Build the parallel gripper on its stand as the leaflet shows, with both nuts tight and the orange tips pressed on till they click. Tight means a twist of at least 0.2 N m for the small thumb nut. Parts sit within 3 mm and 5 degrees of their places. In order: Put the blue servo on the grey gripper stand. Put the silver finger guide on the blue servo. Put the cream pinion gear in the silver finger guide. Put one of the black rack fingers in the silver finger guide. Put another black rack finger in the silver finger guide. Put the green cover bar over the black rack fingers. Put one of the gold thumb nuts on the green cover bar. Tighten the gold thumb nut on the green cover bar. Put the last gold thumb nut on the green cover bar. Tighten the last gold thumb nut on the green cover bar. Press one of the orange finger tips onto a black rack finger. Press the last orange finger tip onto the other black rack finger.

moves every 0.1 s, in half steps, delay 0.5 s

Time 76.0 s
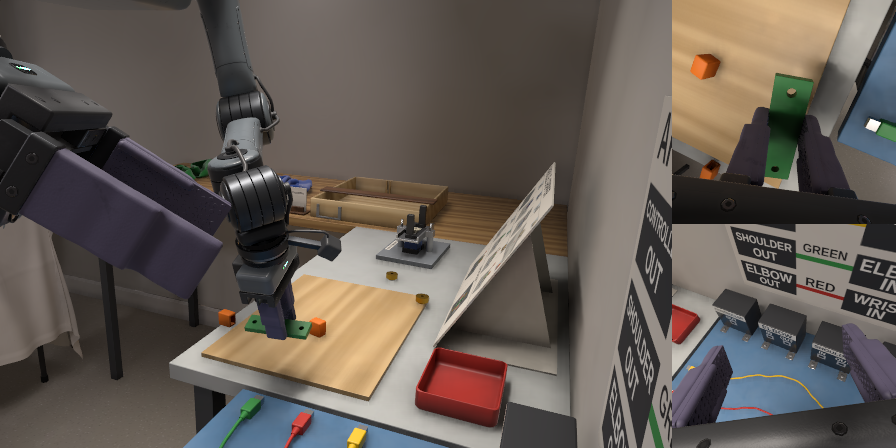C516 R485522317583555508515491401094e409412302 L486587428513595528471531409027e462523502

L546488590495502502500
L546490590495502502500e441496541
L548492591495504502500e429500520
L548492591495504502500e424502498
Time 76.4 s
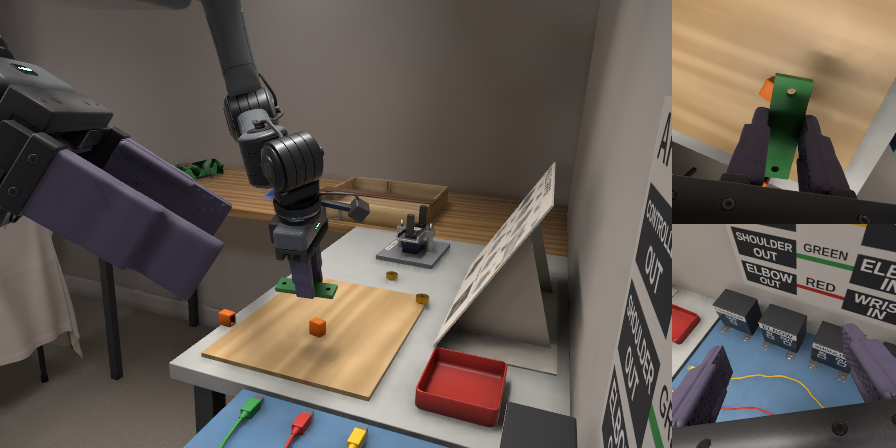C516 R485522317583555508515491401094e409412302 L497581450511596524469526409027e458522520

L546492590495502502500e430504476
L548492591495502502500e442508458
L547494593495504502500e462510445
L547494593495502502500e485512433
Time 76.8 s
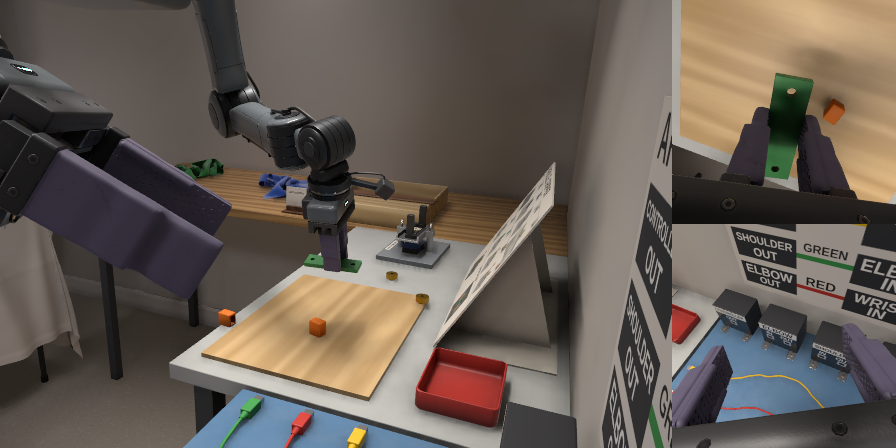C516 R485522317583555508515491401094e409412302 L507579471509598519467521408027e444521529

L547494593495502502500e510514425
L547494593497502503500e539512426
L547494593496502505500e564508439
L547494593494502504500e580502456
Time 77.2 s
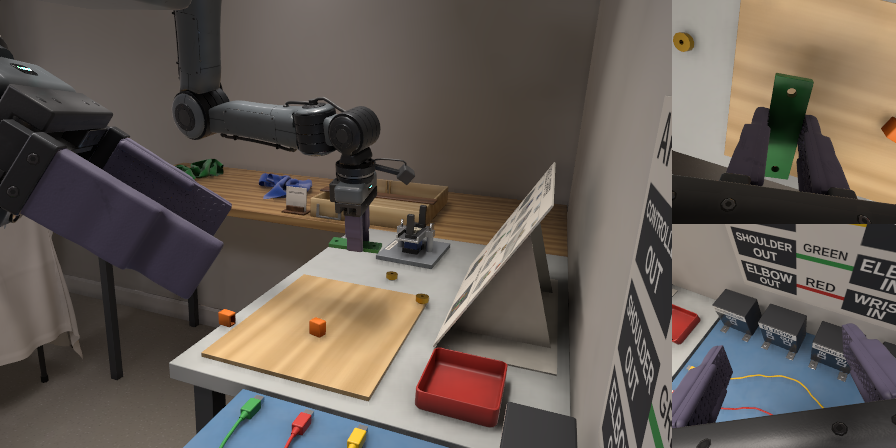C516 R485522317583555508515491401094e409412302 L516577488508599515464517408027e431523519

L546496592494504504500e592498477
L546496592497504503500e597492501
L547494593497502503500e595486524
L547496593497502503500e587480545
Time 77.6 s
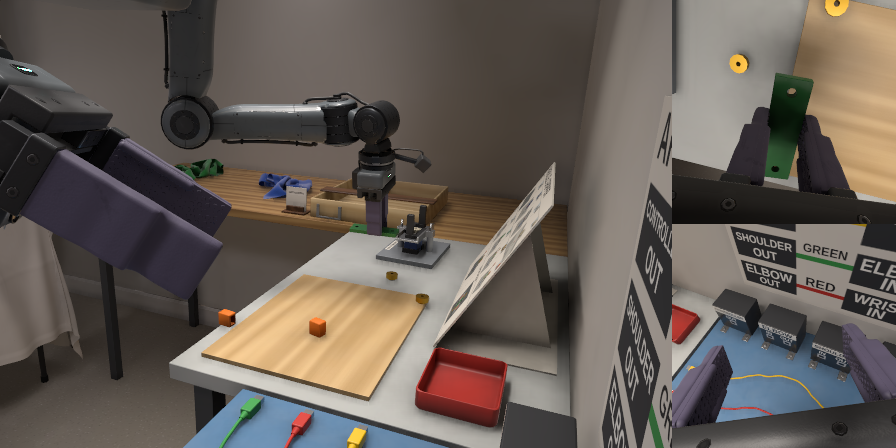C516 R485522317583555507515491401094e409412302 L528576511505599510462511408027e438525504

L547498593497502503500e576476564
L547500593497502503500e566470581
L548502591497502503500e558458602
L546508585497502501500e547446617
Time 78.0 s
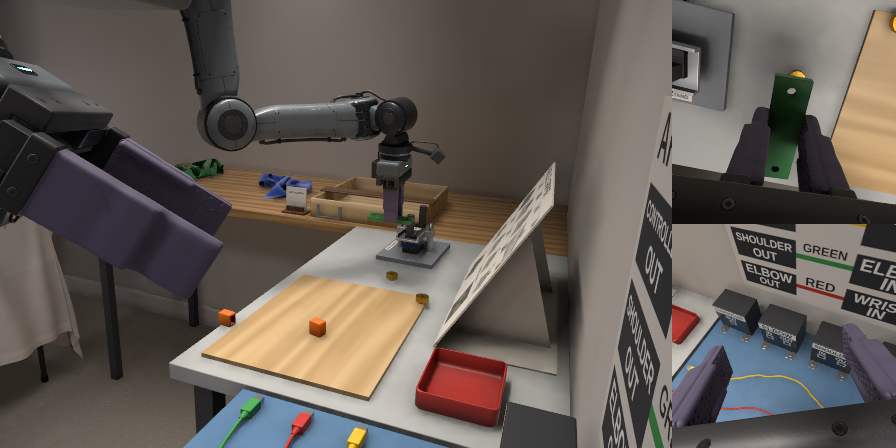C516 R485522317583555507515491401094e409412302 L538575531503600505460506409027e459524503

L537520572496502500500e531446609
L524534553e522452585
L512540527e510466555
L503536508e502482529
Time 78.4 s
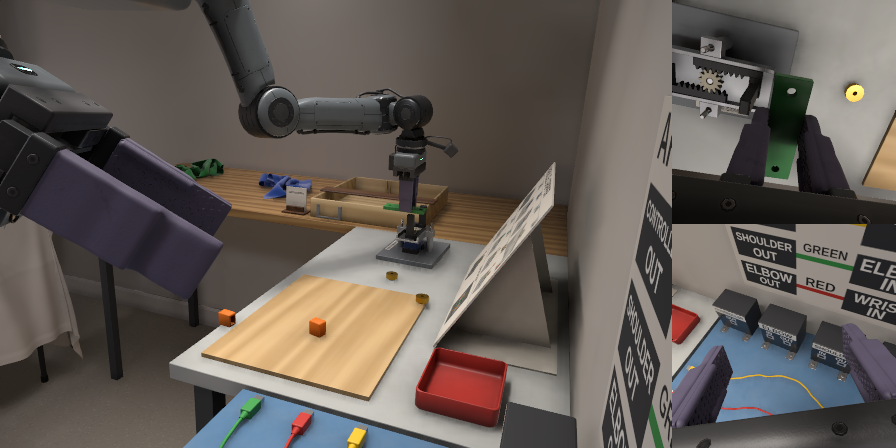C516 R485522317583555508515491401094e409412302 L547576549501600502458503409027e474517521

L498522499
L500508500500500500500
hold
hold
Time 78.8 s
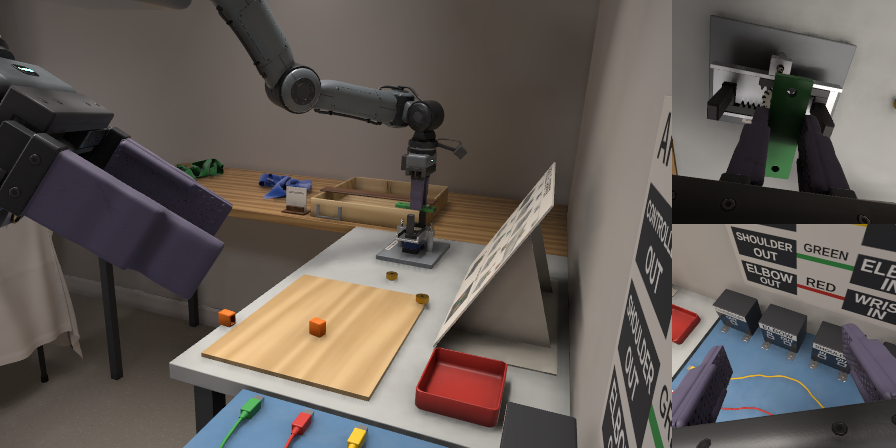C516 R485522317583555508515491401094e409412302 L555581563499600500457500410027e480506540

hold
hold
L503504497503502493500
L503506497504502486500e467510513
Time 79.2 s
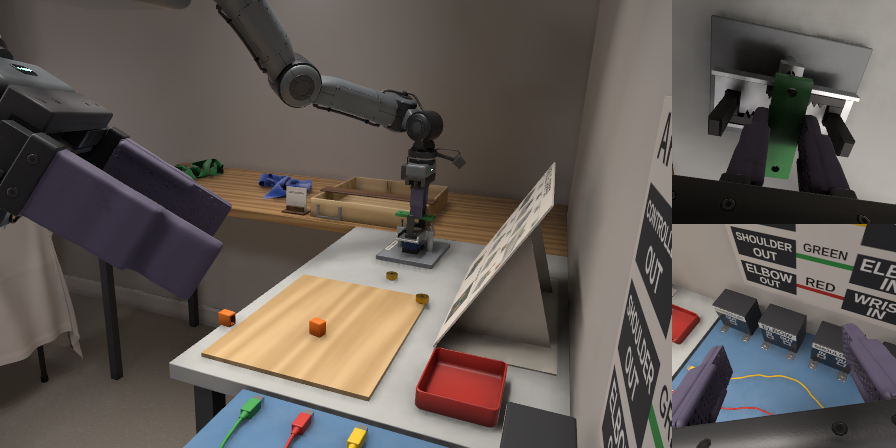C516 R485522317583555508515491401094e409412302 L555585564500600500457500410027e480505542

L499508497503502488500
L500506500502500492500e480502515
L502510496500500496500e492496512
L500510500e498494510
L500510500e501494507
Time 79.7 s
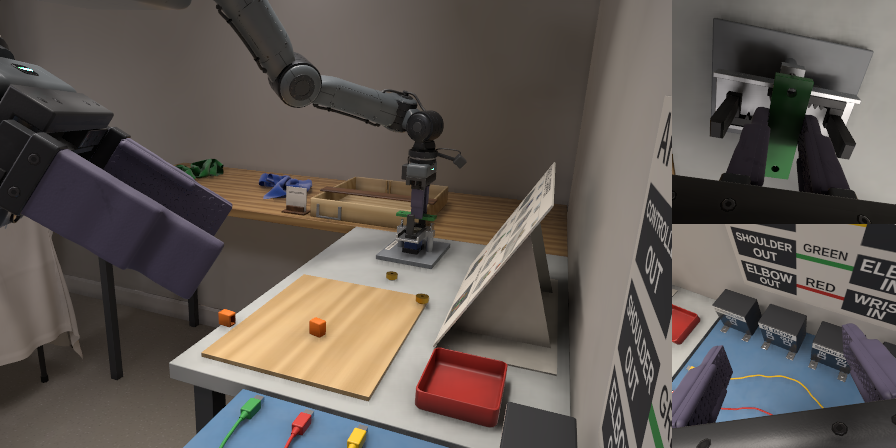C516 R485522317583555507515491401094e409412302 L555586563505600502457504410027e477506543

L498510499e501496507
L498510499e501494507
L498510499e502494505
L499510497e504494506
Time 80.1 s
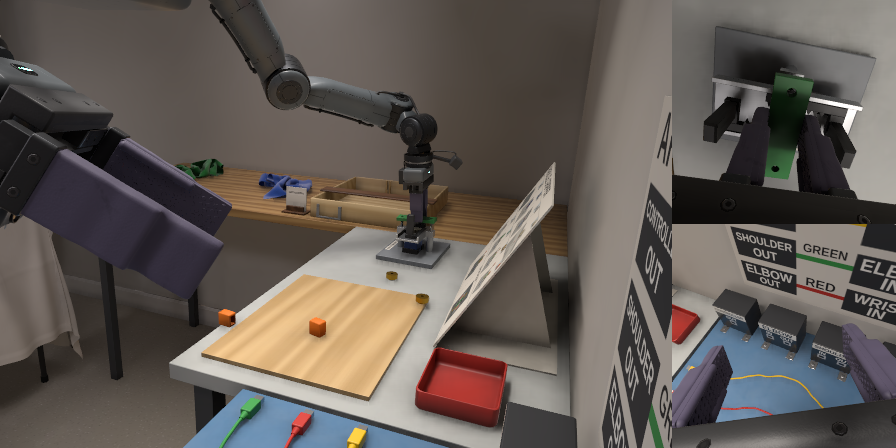C516 R485522317583555507515491401094e409412302 L555587563509600503456506410027e474506545

L499510497e508492506
L499508497498500510500e537478502
L501504498493502519500e564464495
hold
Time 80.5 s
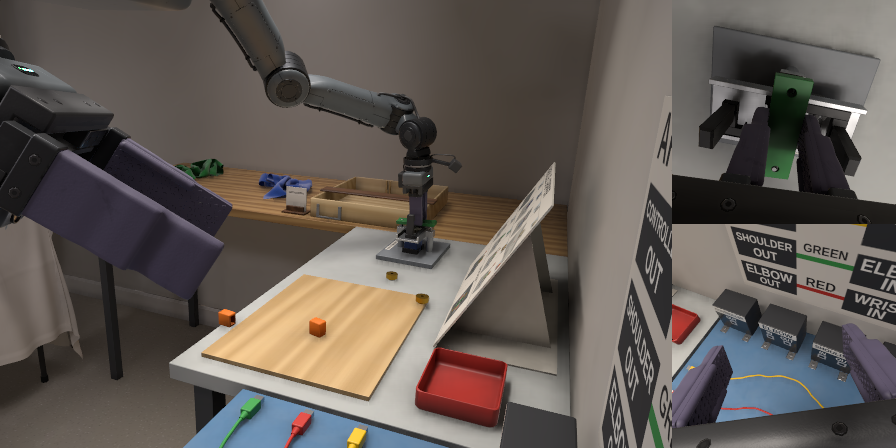C516 R485522317583555508515491401094e409412302 L555589564509600503457507410027e475505547

L501500498498500504500
hold
hold
L498504499499500502500
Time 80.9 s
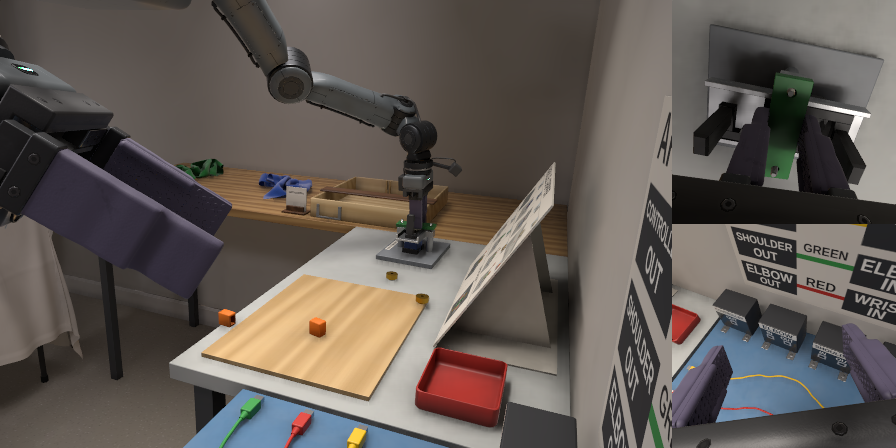C516 R485522317583555507515491401094e409412302 L555591563502600501456501410027e482500547

L498508499499498502514e511490501
L500506500499498502513
hold
hold
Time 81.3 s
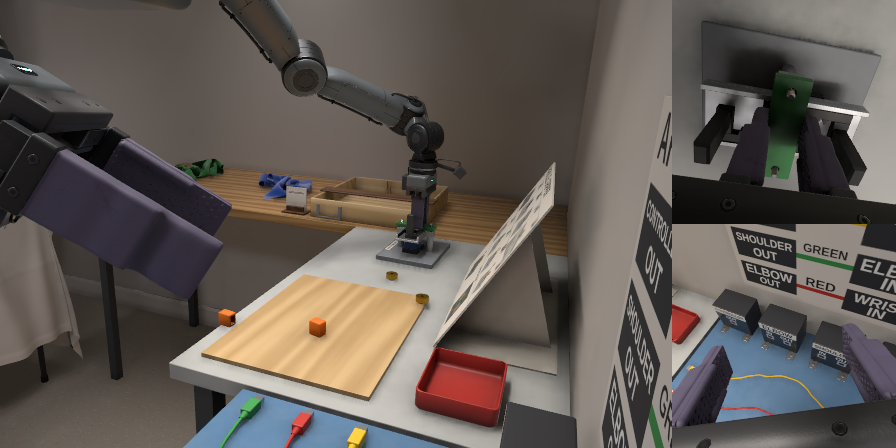C516 R485522317583555508515491401094e409412302 L555591563500600500456500410027e484499547

hold
hold
L500496500
L500478500
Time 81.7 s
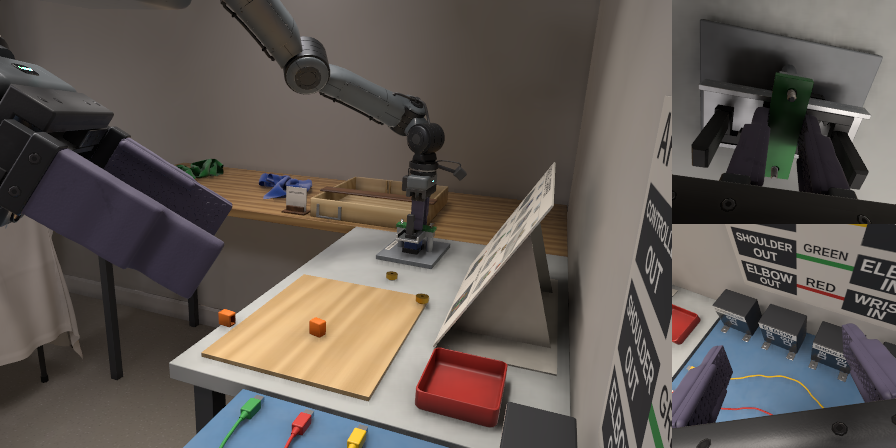C516 R485522317583555508515491401094e409412302 L555592563499600499457499410027e486498547

L501456498500496500503
L500436491500488500500
L497430479500482500507
L497454474500484500500
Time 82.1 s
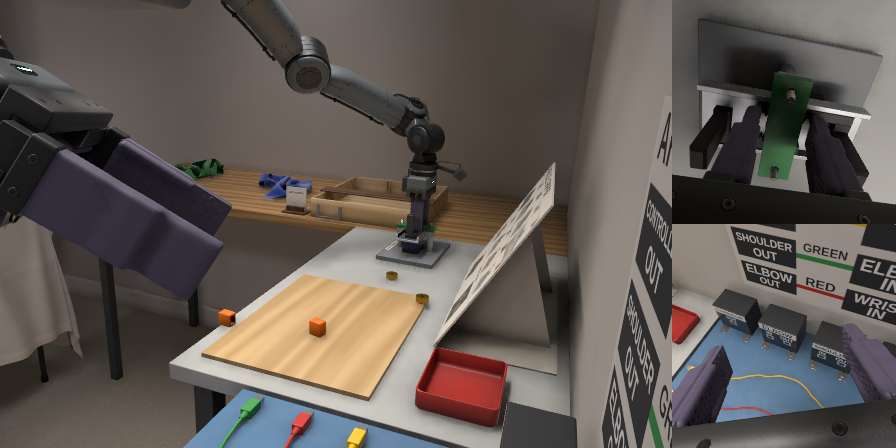C516 R485522317583555507515491401094e409412302 L555592563499600499457499410040e486498546

L497482472500488500500
L496492471499490502500
L501490474500490500500
L508488473501492498500e504478524
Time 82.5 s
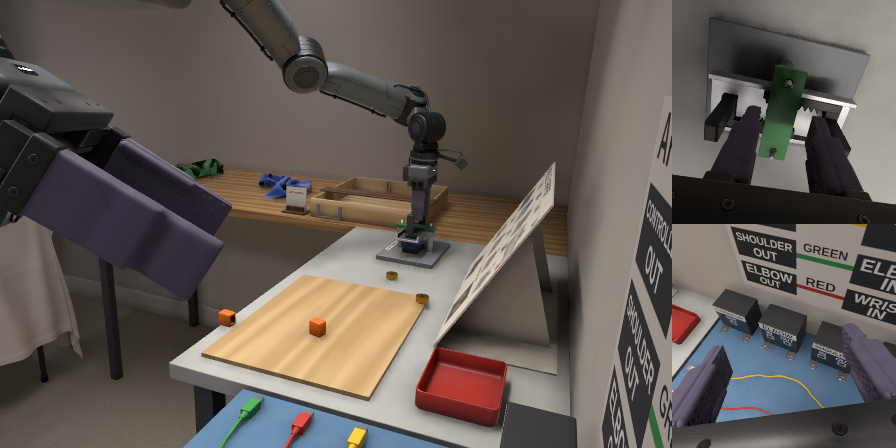C516 R485522317583555508515491401094e409412302 L555579561500600500464500407047e483498549

L497494474500490500500e506456549
L488496479499490502500e503468537
L489496462497486501500e501486516
L491494434497474501500e504486511
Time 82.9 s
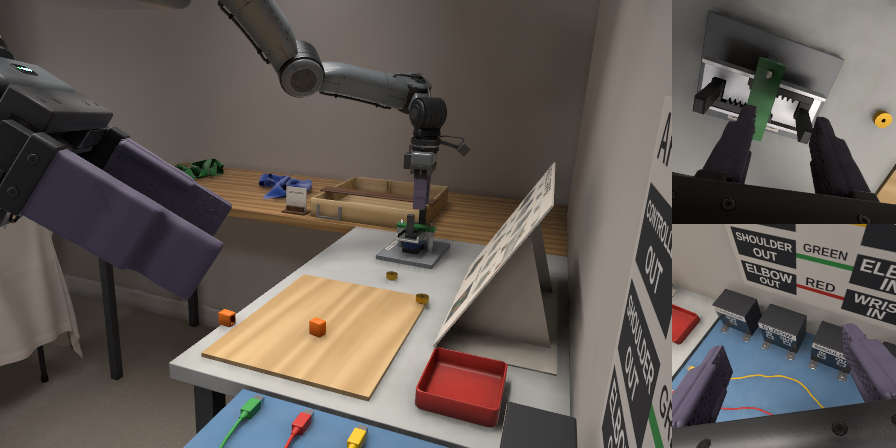C516 R485522317583555507515491401094e409412302 L554576556500600500472500404047e482500546

L490492418500466500500e509486509
L489496415500464500500e511490501
L488500417499462502500e514496493
L491500421499462502500e517498488
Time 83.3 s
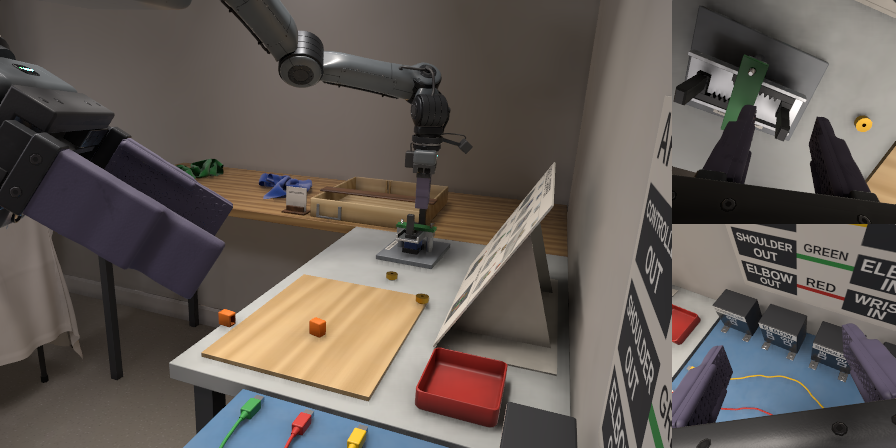C516 R485522317583555508515491401094e409412302 L554575550500600500479500402047e482494554

L491500421500464500500e516502485
L491502421498464499500e517502482
L489506420498462499500e520506476
L490508418500462500500e521510470
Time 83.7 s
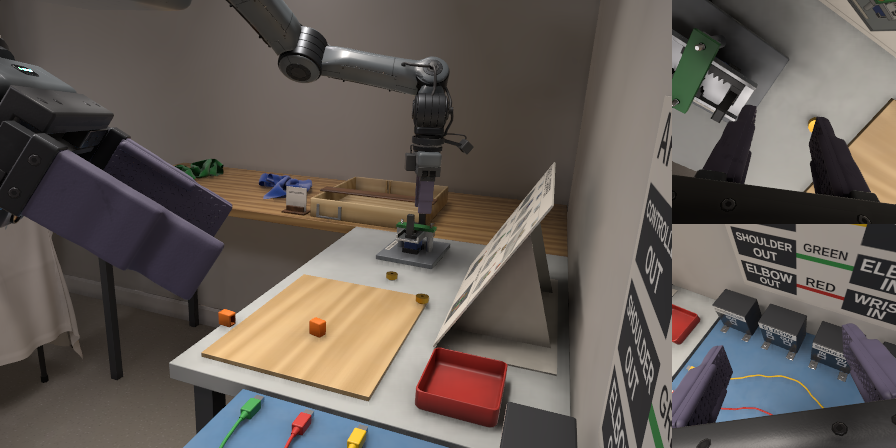C516 R485522317583555507515491401094e409412302 L551574533500600500504500400047e484492554

L490512416500464500500e525508465
L491516414499464502500e528502463
L491530419500462500500e530500463
L492554428500464500500e523508460
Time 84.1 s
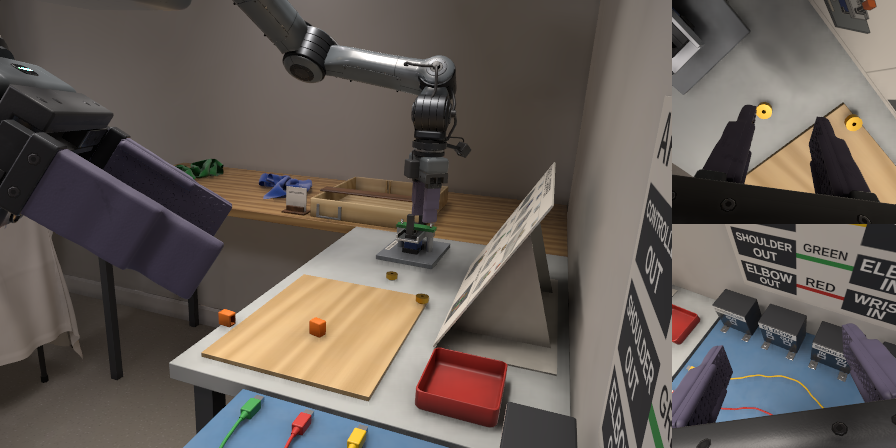C516 R485522317583555507515491401094e409412302 L549574515500600500532500405047e488493550

L491570447500468500500
L495574473500474500500
L497568492500482500500
L500552500498490499500
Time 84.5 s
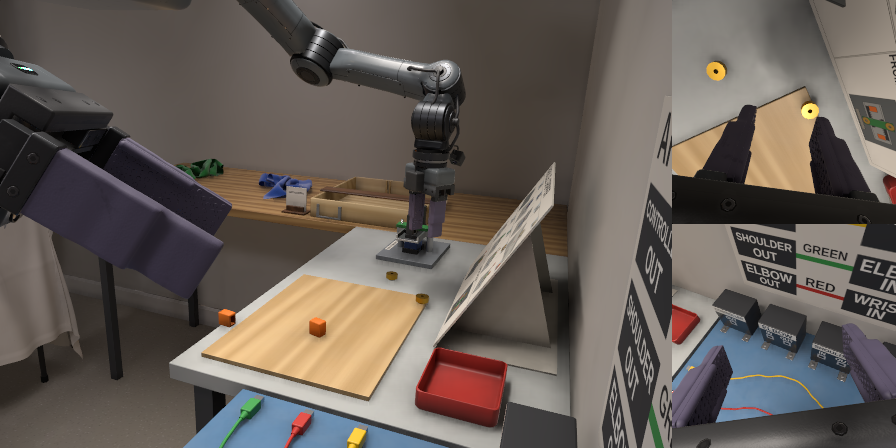C516 R485522317583555507515491401094e409412302 L547579494500600500560500420047e494494542

L502532501499494497500
L499514502
L500504500500500500500
hold
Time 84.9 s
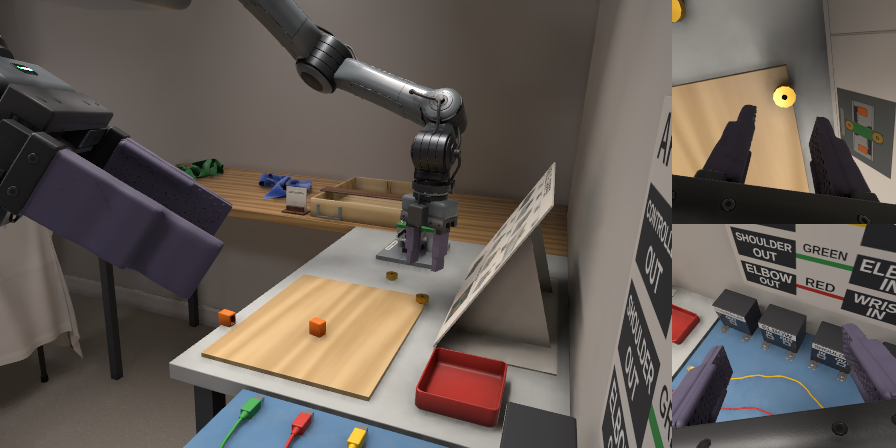C516 R485522317583555507515491401094e409412302 L546594487499600500575501434047e495499534

hold
L501516503500496500500
L503534503500494500500
L499538502500496500500
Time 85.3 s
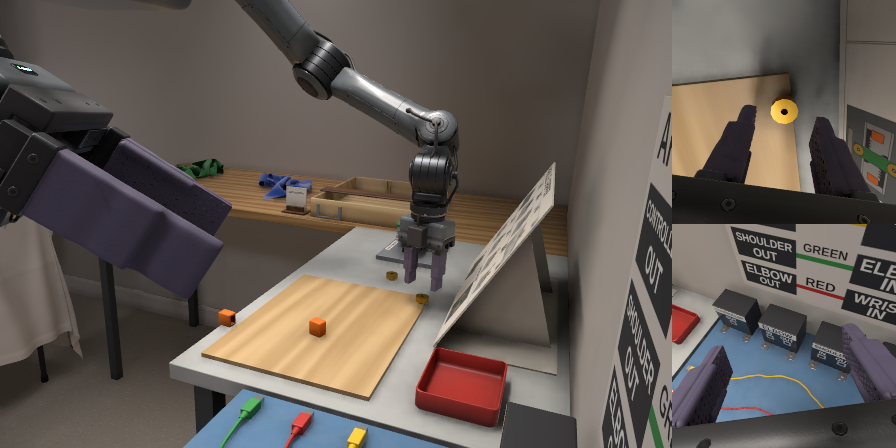C516 R485522317583555507515491401094e409412302 L546599487500600500577500436047e494500532

L500528500
L502516501
hold
hold
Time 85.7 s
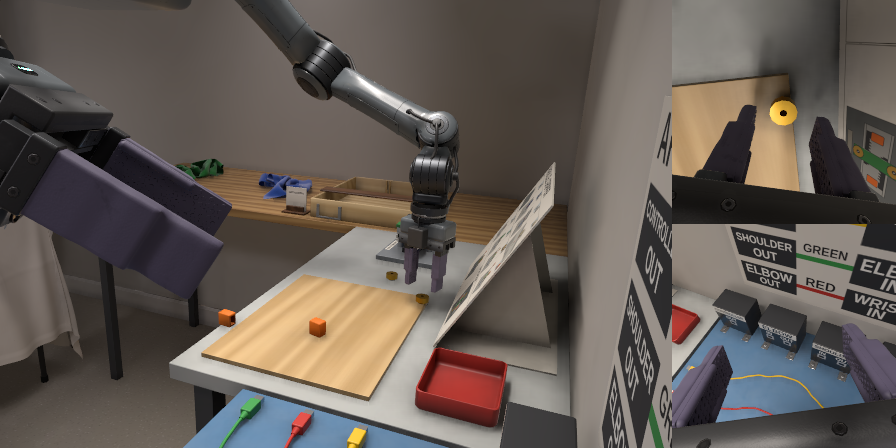C516 R485522317583555507515491401094e409412302 L546601487500600500578500437047e494501531

L500498500500500500460
L500500500500500500460
L500500500500500500460
hold
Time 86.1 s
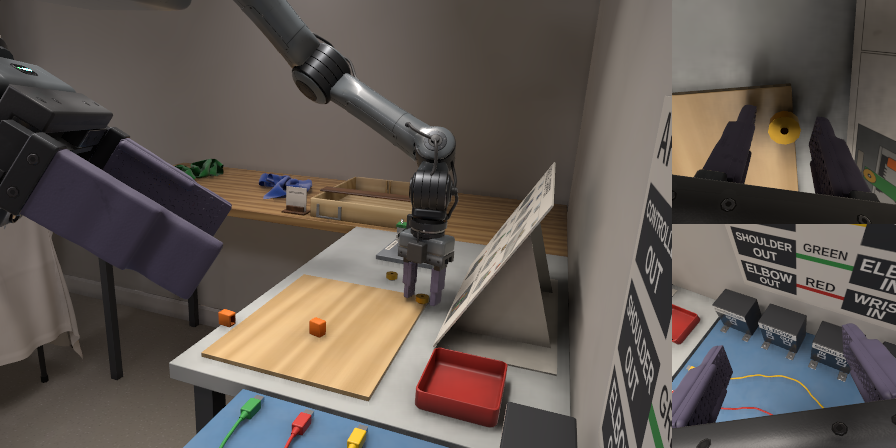C516 R485522317583555507515491401094e409412302 L546606488500600500579500438047e494502529

hold
L500500500500500500467
hold
hold
hold
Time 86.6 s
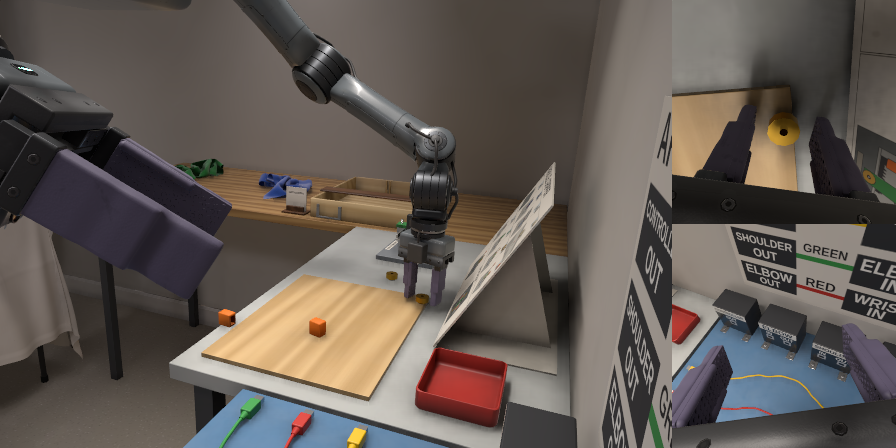C516 R485522317583555507515491401094e409412302 L546606487500600500578500438033e494502529

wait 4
L500484500
L500466500500498500500
L501448503500494500500
L500434504500490500500
L503424517499484502500
L509422537501476503500
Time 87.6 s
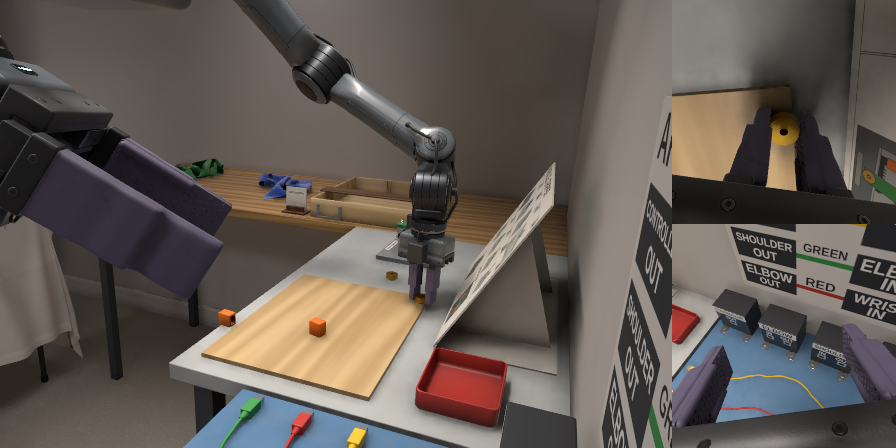C516 R485522317583555507515491401094e409412302 L546606487500600500578500438024e494502529

L516434565502470501500
L520452584500468500500e501458555
L518470594499466502500e506446558
L522476596500464500500e499454550
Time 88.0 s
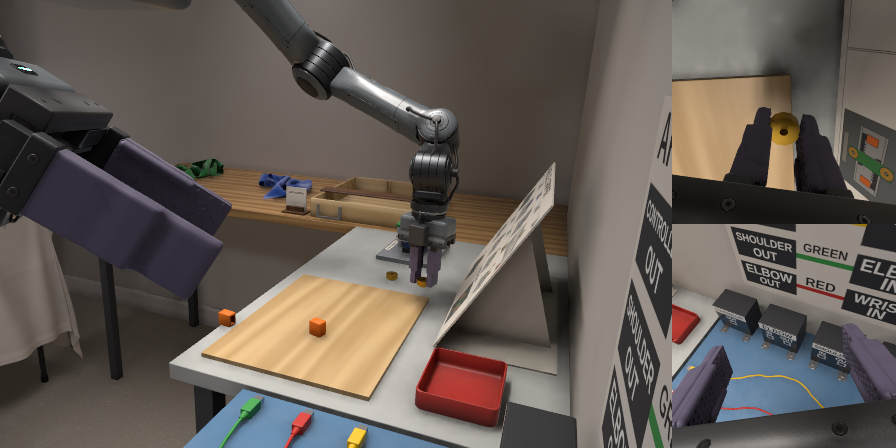C516 R485522317583555508515491401094e409412302 L546593488501600500582499443024e494499536

L521482593500464500500
L520488591500464500500
L521490592500466500500
L522490594500466500500
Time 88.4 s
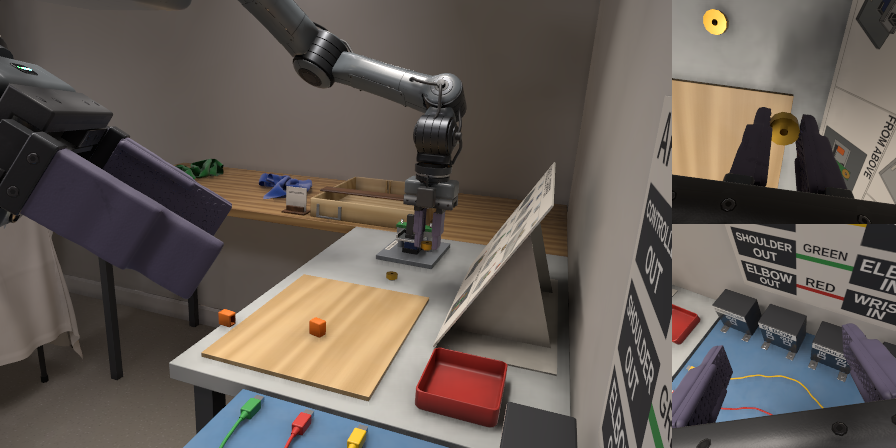C516 R485522317583555508515491401094e409412302 L550580506500600500594500466024e494490547

L521490598500464500500
L523492599500464500500
L522498600500468500500
L522508594501472498500
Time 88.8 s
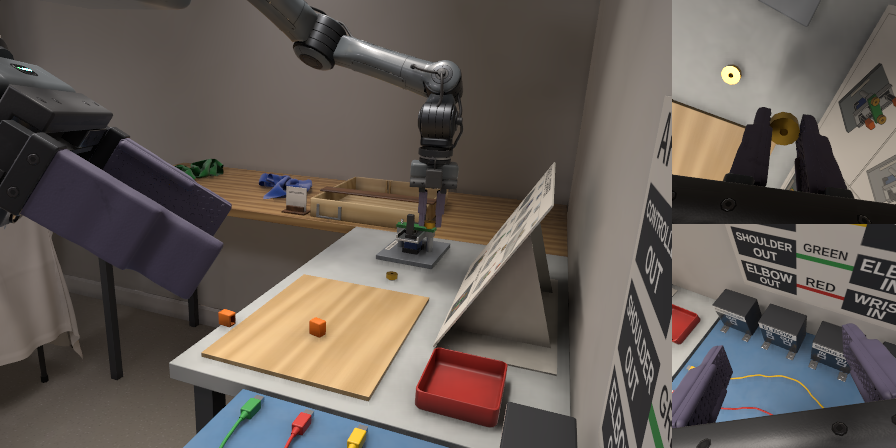C516 R485522317583555508515491401094e409412302 L554577524500600500599500490024e492484555

L516524574503478499500
L510540549502484501500
L507542523500490500500
L503536508501486498500
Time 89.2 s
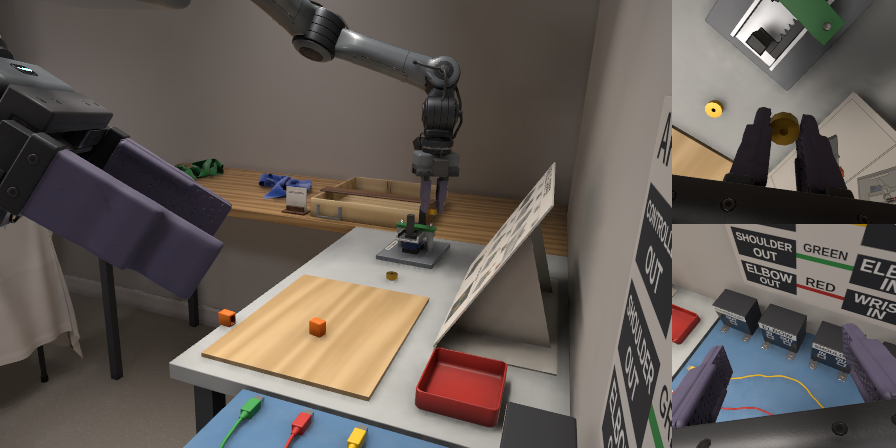C516 R485522317583555508515491401094e409412302 L560575548500600499598501519024e492480557

L500522500503452499500
L498508499502416501500
L501500498500398500500
L500498500500394500500
